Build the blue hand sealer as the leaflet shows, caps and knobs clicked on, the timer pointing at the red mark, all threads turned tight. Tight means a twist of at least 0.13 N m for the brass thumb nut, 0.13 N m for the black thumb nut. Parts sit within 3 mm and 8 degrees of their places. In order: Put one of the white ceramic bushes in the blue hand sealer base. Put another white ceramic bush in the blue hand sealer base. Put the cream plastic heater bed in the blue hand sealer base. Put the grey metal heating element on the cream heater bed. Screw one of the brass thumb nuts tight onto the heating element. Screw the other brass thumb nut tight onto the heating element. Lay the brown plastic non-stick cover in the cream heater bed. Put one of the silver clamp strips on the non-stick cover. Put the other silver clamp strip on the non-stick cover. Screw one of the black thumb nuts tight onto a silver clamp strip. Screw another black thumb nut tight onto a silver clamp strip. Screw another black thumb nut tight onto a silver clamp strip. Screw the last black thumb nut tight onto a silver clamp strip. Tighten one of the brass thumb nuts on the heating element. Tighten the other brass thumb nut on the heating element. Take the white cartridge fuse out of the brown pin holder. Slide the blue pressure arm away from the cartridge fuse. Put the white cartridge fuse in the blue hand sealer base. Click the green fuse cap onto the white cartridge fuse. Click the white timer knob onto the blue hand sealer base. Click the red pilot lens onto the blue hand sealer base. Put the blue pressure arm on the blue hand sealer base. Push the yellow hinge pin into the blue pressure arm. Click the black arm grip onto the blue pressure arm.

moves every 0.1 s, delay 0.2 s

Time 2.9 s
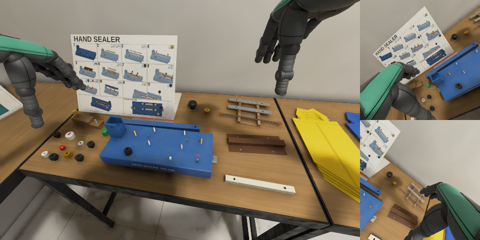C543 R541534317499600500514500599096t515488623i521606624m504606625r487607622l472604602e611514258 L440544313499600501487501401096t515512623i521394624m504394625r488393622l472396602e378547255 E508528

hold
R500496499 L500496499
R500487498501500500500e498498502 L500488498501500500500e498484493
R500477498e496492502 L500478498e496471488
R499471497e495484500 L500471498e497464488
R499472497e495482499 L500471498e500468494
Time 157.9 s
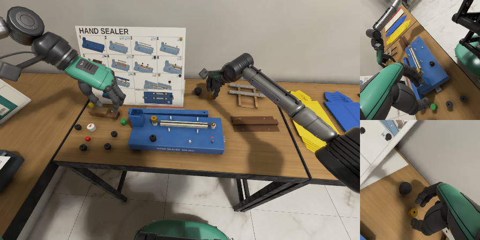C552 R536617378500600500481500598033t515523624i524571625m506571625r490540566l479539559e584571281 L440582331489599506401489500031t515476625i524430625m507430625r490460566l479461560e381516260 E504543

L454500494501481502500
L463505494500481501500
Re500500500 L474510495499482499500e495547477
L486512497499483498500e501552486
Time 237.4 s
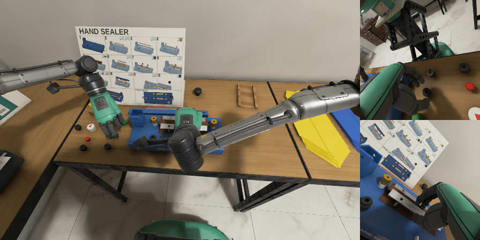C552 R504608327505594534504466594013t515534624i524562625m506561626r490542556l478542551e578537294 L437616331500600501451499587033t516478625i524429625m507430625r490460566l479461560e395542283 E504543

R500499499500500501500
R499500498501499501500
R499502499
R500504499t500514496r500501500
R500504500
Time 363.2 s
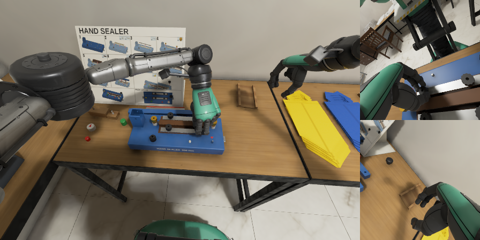C552 R580583346500600500474501597031t515524624i523569625m506570625r490540566l479539560e626527248 L515608327501600501493499600012t522467624i523438626m505442624r490459557l478459552e450545304 E504543

L499499499500515501500
hold
Lt501484495i497515495m500503499r500499499
Lt506493499i498512496
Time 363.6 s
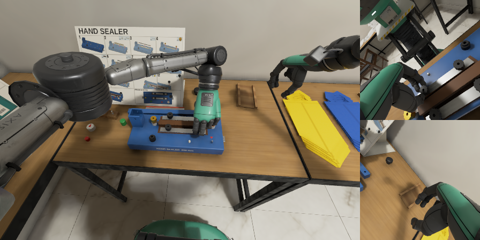C552 R580583346500600500474500597031t515524624i523569625m506570625r490540566l479539560e625527248 L516607327501600501514499599002t505459620i525439626m506444623r490458556l478458551e457545304 E504543

Lt503502501i500503499m500501500
L497500503501500501500t501506502i501498501m500499500r500501500
Lt501506501i500497500m500498499
Lt501506502i500497500m500497500
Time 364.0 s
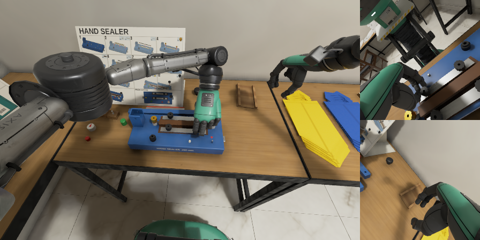C552 R580583346500600500474500597031t515524624i523569625m506570625r490540566l479539560e625527248 L516607327501600501515499599001t504457620i525439626m506444623r490458556l478458551e457545304 E504543

Lt502506501i500497499m500497500
Lt503509502i500494500m500494501r500500501l500500501
Lt508512503i499495500m500492502r500501504l500501504
Lt511512503i499497500m500492502r500501507l500501503
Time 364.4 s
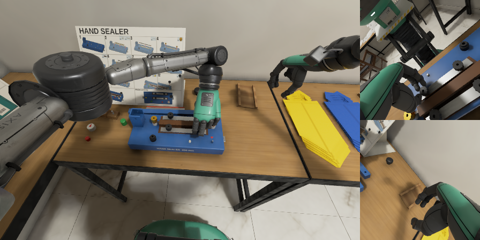C552 R580583346500600500474500597031t515524624i523569625m506570625r490540566l479539560e626527248 L515607327501600501515499599013t505465621i525435626m506439623r490458556l478458551e457545304 E504543

Lt508506502i499500500m500496501r500501506l501502505
Lt504501501r500501503l500500503
Lr500500502l500500502
Lr500500502l500500502
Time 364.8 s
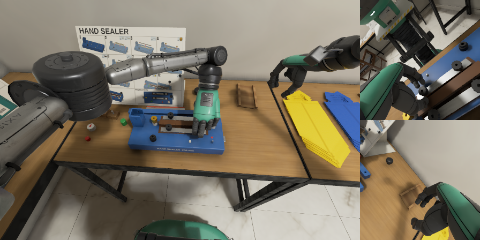C552 R580583346500600500474500597031t515524624i523569625m506570625r490540566l479539560e626527248 L515607327501600501515499599028t515475624i524432626m506432625r490460563l478460556e457545304 E504543

L500500500500497500500r500500502
L500500500500482500500r500500502e486499502
L500500499500465500500l501500501
L499500500500454500500
L499500500499451499500l501501501e451503499
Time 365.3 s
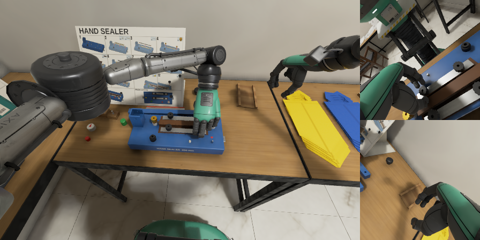C552 R580583346500600500474500597031t515524624i523569625m506570625r490540566l479539560e625527248 L515607327500600502490498600027t515474624i524432626m506432625r490460566l478460558e451545304 E504543

L499500500499451499500
L499500499500451499500
L500500499500451499500e453496490
L500500499500451499500t501497500i500504500m500501501
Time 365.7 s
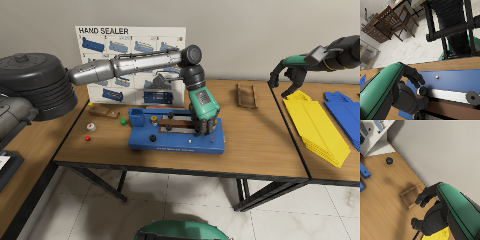C552 R580583345500600500474500597031t515524624i523569625m506570625r490540566l479539560e626527248 L515607327499600502429498571027t515474624i524432626m506432625r490460566l479461559e431546303 E504543

L499500500500452499500t500495500i500506500m500504501e465485490
L499500499500455499500t500495500i500507499m500505500
L500499499500483499500t500495500i500505500m500506500
L501499499500518499500t501498499i500502499m500501499
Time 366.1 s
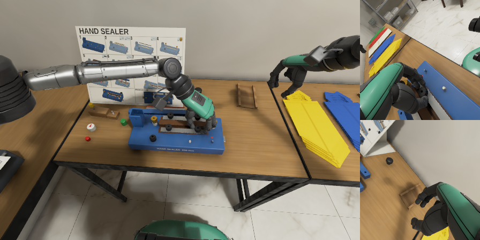C552 R580583346500600500474500597031t515524624i523569625m506570625r490540566l479539560e626527248 L515608328499600502402499518020t515471624i524437626m506435626r490460566l479461559e417540299 E504543

L501500500500540500500t501490497i499505498m500504498r500500498l500500499e524515508
L501500500500546500500t501482494i498508497m500507497r500500497l500500497
L501499500500548500500t501479493i498509497m500508497r500500497l501500497
L501499500499548500500t499480493i499510497m500507497r500500497e546504509
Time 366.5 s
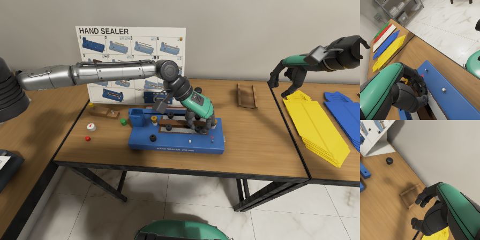C552 R580583345500600500474501597031t515524624i523569625m506570625r490540566l479539560e626527248 L515608327500600502413499549014t517469624i523439625m506439624r490460564l479461558e424544301 E504543

L501499500500548501500t496481493i499511496r500500497l501499498
L501498499500548501500t493482493r500500497l500500498
L501499499500535501500t491483493r500500497l500500498
L501498500500517500500t488483494i498510497r500500497l500500498
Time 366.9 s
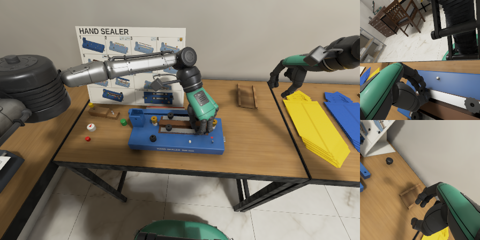C552 R580583346500600500474500597031t515524624i523569625m506570625r490540566l479539560e626527248 L515608327501600502455498589011t523466623i524440625m506440624r490460561l479460555e443546304 E504543

hold
Lt487483493i498508497m500507497r500499498l500499498
L502499500500501501500t487484493
L503499500500515501500e517494500
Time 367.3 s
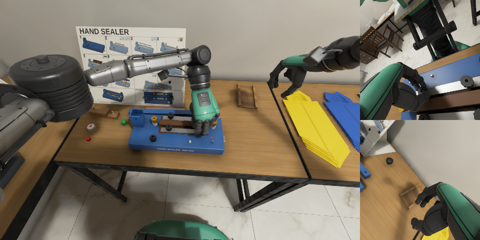C552 R580583346500600500474500597031t515524624i523569625m506570625r490540566l479539560e626527248 L515608327501600501477499597010t523466623i523441625m506439624r490460558l479460553e447546304 E504543

L503499500501534500500t486484494i499507498m500508497r499499499l500499499
L504498500501533500500
L503498500500517501500
Lt487484493i499509497r500498499
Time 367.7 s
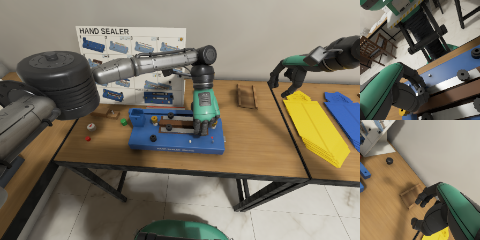C552 R580583346500600500474501597031t515524624i523569625m506570625r490540566l479539560e626527248 L515608327501600501506499600011t521466623i523441625m506439624r490459557l478459551e455545304 E504543

hold
L503499499
Lt493487495i499506498
Lt494494498i499503499m500504498
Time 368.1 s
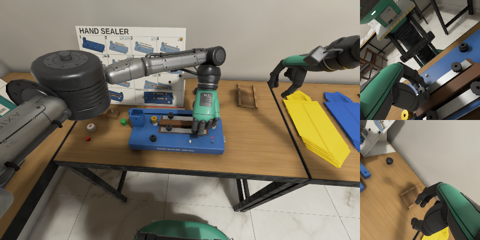C552 R580583346500600500474500597031t515524624i523569625m506570625r490540566l479539560e626527248 L515608327500600501513499599010t521465623i524441625m506439625r490457556l478459551e457545304 E504543

L503499499501502500500t499500500i500499500m500499500
Lt499501500
Lt498502500i500499500m500498500
L502499500500500500500t498502500i500498500m500497500
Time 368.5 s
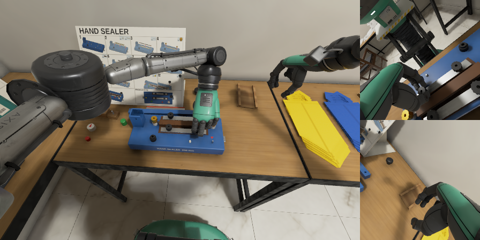C552 R580583346500600500474500597031t515524624i523569625m506570625r490540566l479539560e626527248 L515608327500600501514499599013t524467623i525439625m506438625r490457556l478459551e457544304 E504543

Lt498504500i499497500m500496500
L501495499t495508500i499492499m500494500r500502503l500500503
L500489499t493508501i499491500r500503504l500501503
L497478501500498500500t495504500i500495500r500502506l501502506
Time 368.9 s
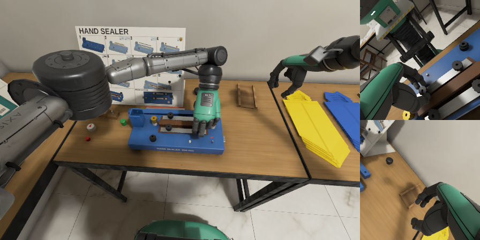C552 R580583346500600500474500597031t515524624i523569625m506570625r490540566l479539560e626527248 L515607327500600501514499599023t521472624i524435625m506433625r490458557l478459552e457544304 E504543

L494469502500496500500t497501500e488484503
L487471503500491500500t499500500l500500503e478484503
L479482505500486500500r500500502l500500502
L474492506500482500500r500500502
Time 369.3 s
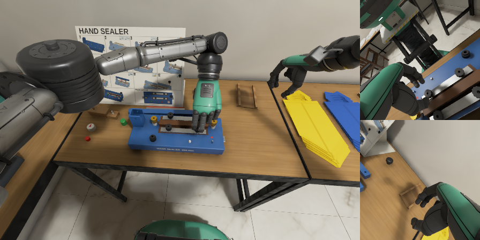C552 R580583346500600500474500597031t515524624i523569625m506570625r490540566l479539560e626527248 L513596328500600502508498600031t516476624i524430625m506431625r490460563l479461557e452539305 E504543

L472497506500482500500t499500500r500500502
L472500506499482500500r500500502l501500501
L473500507499481500500
L473499507500481500500e466498494
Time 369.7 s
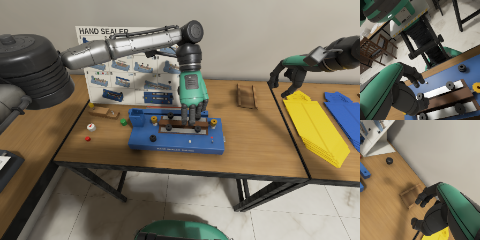C552 R580583346500600500474500597031t515524624i523569625m506570625r490540566l479539560e626527248 L502595330500600502482498598031t515476624i524430625m506431625r490460565l479461559e437539305 E504543

L473499507500482500500e466496492
L473499506500482500500
L473500506500482500500
L473499506500482499500
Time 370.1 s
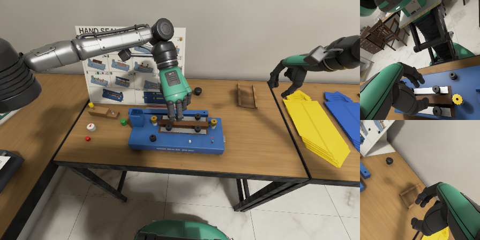C552 R580583345500600500474500597031t515524624i523569625m506570625r490540566l479539560e626527248 L491594333500600502457498590031t515476624i524430625m506431625r490460566l479461559e423538301 E504543

L473500506500482499500
L476506506500484500500
L481514505499487500500
L489518503499492500500e491504494
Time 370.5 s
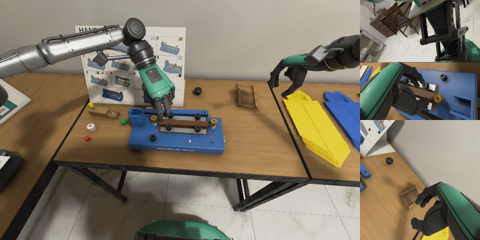C552 R580583346500600500474500597031t515524624i523569625m506570625r490540566l479539560e626527248 L480595336500600502436499576031t515476624i524430625m506431625r490460566l479461559e411539296 E504543

L495517501500496500500
L499510500
hold
hold
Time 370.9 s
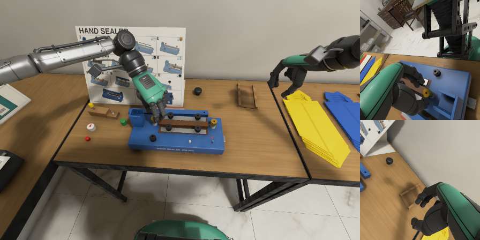C552 R580583346500600500474500597031t515524624i523569625m506570625r490540566l479539560e626527248 L476602336500600501430499571031t515476624i524430625m506431625r490460566l479461559e408541294 E504543

L500502500
L500505500t500499500
L500508500t501492499i499503500m500503500r500500499l500500499
L500509500t500500501i499500500m501499500r500500501l500501500
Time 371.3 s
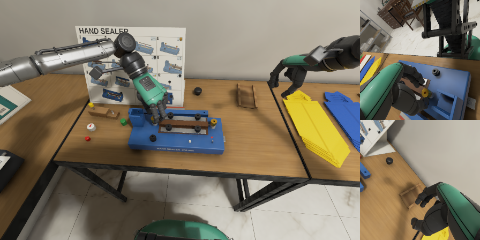C552 R580583346500600500474500597031t515524624i523569625m506570625r490540566l479539560e626527248 L477603336500600501430499571031t515476624i524430625m506431625r490460566l479461559e408542294 E504543

L500508500t500493499i499503500m500503500r500500499l500500499
L500506500500496500500t500502500i500501500m500500501r500500501l500500501
L500503500500478500500t500494499i500503500m500503500r500500499l500499500
L500501499500458500500t500503500i501500500m500499500r500500501l500500501e468496478
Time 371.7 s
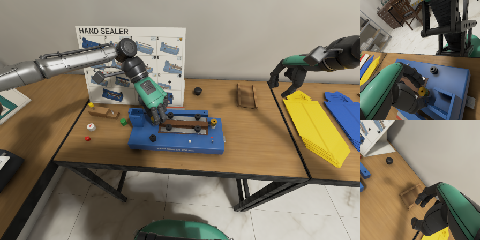C552 R580583346500600500474500597031t515524624i523569625m506570625r490540566l479539560e626527248 L477606337500600501429499570024t515471624i523432625m506433625r490460566l479461559e409543294 E504543

L499500499500446500500t500503501
L500499499500444499500m500499500
L501499499501449499500e471488474
L501498500501454499500
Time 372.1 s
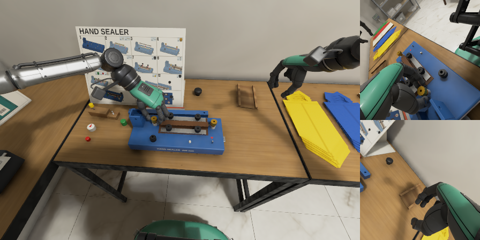C552 R580583346500600500474500597031t515524624i523569625m506570625r490540566l479539560e626527248 L476607337499600501400499510027t515474625i524433625m506432625r490460566l478461560e396542284 E504543

L500499500500457500500t500494499i500504500m500504500
L500499499500459499500t500493499
L501499498500461499500t500494500i500504500m500505500e494508491
L501499500500478499500t500501500i500504500m500505500
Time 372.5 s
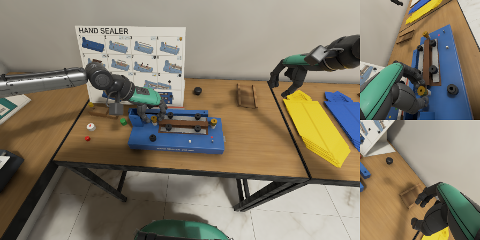C552 R580583345500600500474500597031t515524624i523569625m506570625r490540566l479539560e626527248 L476606337499600501414500450020t515471624i524435625m506435625r490460566l478461560e389537278 E504543

L500500501500507500500i500504500m500505500e500508499
L499500501500531501500t500495499i499501500m500502499r500500499
L500500501500540500500t501486496i499503498m500504497r500500497l501500498
L500500500500542500500t502479493i499507497m500508496l501500497
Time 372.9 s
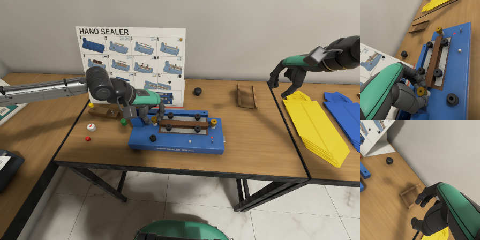C552 R580583346500600500474500597031t515524624i523569625m506570625r490540566l479539560e626527248 L476606337499600501413500450017t515471624i524439625m506438626r490460566l478461560e389540277 E504543

L500500500500544500500t501479493i499509497r500500497
L501499500500548500500t499481494r500500497l501500497
L502499499500550500500t495485495i498507497m500507497r500500497e529507526
L501499500500551500500t493484494i498508497r500500497l500500498
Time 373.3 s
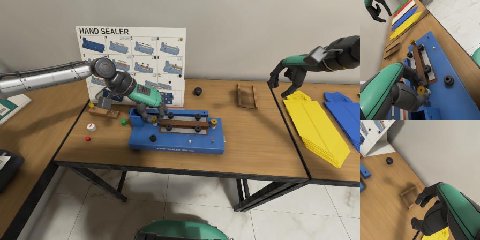C552 R580583346500600500474500597031t515524624i523569625m506570625r490540566l479539560e626527248 L476607337499600502401499510012t521466624i524439625m506439624r490460562l479461557e395544284 E504543

L501499501500551500500t492482494m500508497r500500497l500500498
L501499501500551500500t491483493i499506498l500500498e541500527
L502499501500551501500r500499498l500499498
L503499502501550501500t489484494r500499498l500499498e543492522
